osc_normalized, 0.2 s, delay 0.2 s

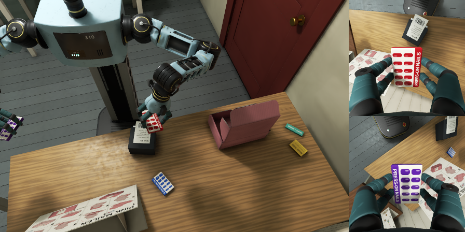R 431 -258 340, 10 30 -95, 33 89 31, 53, tips 19 -34 131, 19 35 131, -19 35 131, -19 -34 131. L 431 254 341, 10 -29 -95, -32 90 -30, 53, tips 19 34 131, 19 -35 131, -19 -35 131, -19 34 131. Base. Camera 882 308 1140, -50 3 -87, 6 100 0

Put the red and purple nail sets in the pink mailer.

[0.000, -0.002, -0.001, 0.000, 0.000, 0.000, 0.32, 0.000, 0.000, 0.000, 0.000, 0.000, 0.000, 0.000, 0.000, 0.000, 0.000, 0.000, 0.000, 0.000, -0.002, 0.000, 0.000, 0.000, 0.000, 0.32, 0.000, 0.000, 0.000, 0.000, 0.000, 0.000, 0.000, 0.000, 0.000, 0.000, 0.000, 0.000, -0.015, 0.251, 0.028]
